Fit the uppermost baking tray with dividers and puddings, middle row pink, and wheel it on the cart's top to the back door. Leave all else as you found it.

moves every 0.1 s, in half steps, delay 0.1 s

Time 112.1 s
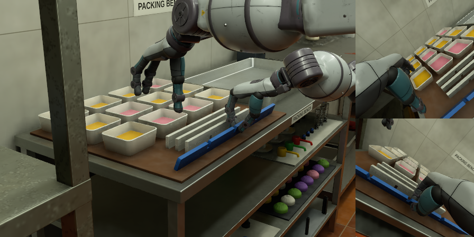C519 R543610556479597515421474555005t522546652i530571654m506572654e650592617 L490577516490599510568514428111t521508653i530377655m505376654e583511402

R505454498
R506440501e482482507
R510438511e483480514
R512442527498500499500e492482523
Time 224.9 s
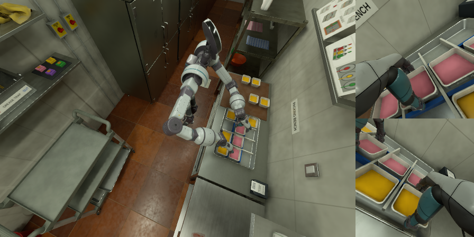C562 R624804327496600502592504462098t523499654i530617655m506617655e497701338 L676805379501600499409501541098t521501654i530383655m506382655e664775504

R495514504496500492500
L497506500
L500506500
Lt502468501i499521501
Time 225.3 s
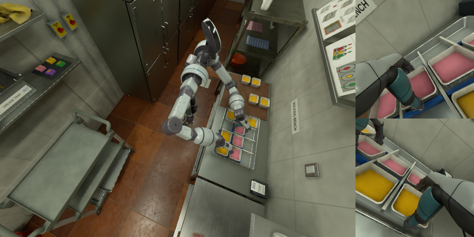C562 R624806327502600499592498462098t523499654i530617655m506617655e496701338 L676807379501600499409501541098t520501654i530383655m506382654e664775505

R501498498500500500500 L501498498
hold
hold
hold
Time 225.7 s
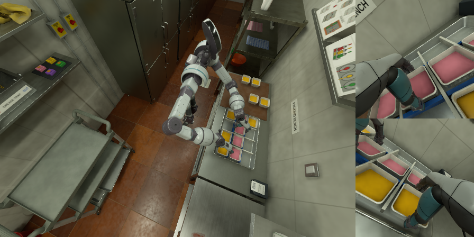C562 R624806327503600498592497462098t523499654i530617655m506617655e496701338 L676807379501600499409501541098t520501654i530383655m506383654e664775504

R500498500500500500500
L500498500
hold
Rt500533500i499479501
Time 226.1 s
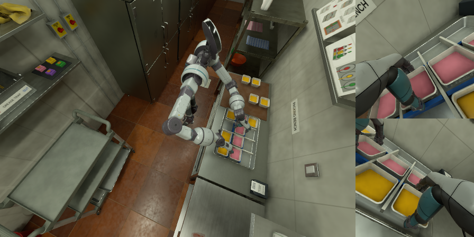C562 R624806327503600498592497462098t523499654i530617655m506617655e496701338 L676806379501600499409501541098t521501654i530383655m506383654e664775504

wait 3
Lt503468501
hold
R500500500t500518501i500488501m500493500 L500500500t501482501i499511501m500507500
Rt500502500i500499500m500499500 Lt499498500i500501500m500501500
Rt500499500i500501500m500501500 Lt499500500i500499500m500499500
Lt499500500
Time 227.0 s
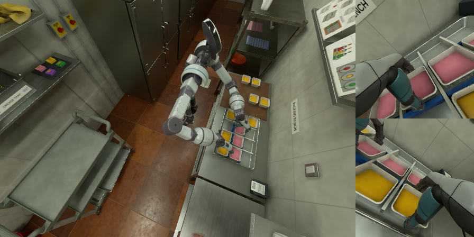C562 R624806327503600498592497462099t522497654i530617655m506617655e496701338 L676806379501600499409501541099t521503654i530383655m506383654e664775504

Ri500501500m500502500 Lt499500500i500499500m500499500
Rt500501500 Lm500499500
R504486505502500501500t500501501 L501486506
R510456513503500502500 L504456515t500499501
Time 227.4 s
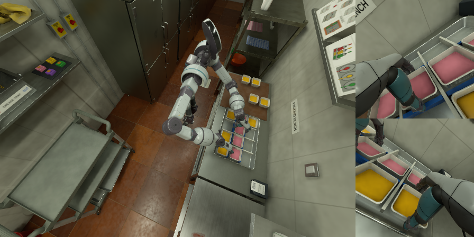C562 R624806327503600498592497462103t522496654i530619655m506619655e496701338 L676806379501600499409501541103t521504653i530381655m506381654e664775504

R521438529t500502501 L510440533i500501501
R534450548t500501500i500501500m500502500 L519452555t501500500i500499500m500498500
R547472563t499499499 L524472574502498501500t501501500e530498560
R560484573i500502500 L532486587t500502499i500498499e530502576
